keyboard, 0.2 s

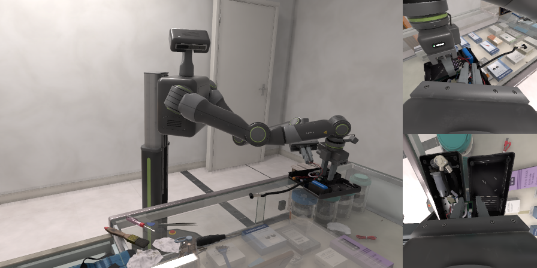R 512 430 1035, 1 99 16, 38 14 -91, 29. L 448 385 1072, -1 46 -89, -99 13 8, 7. Camera 478, 1 26 96, 100 -4 0

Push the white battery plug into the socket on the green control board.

R> e1 L> x7
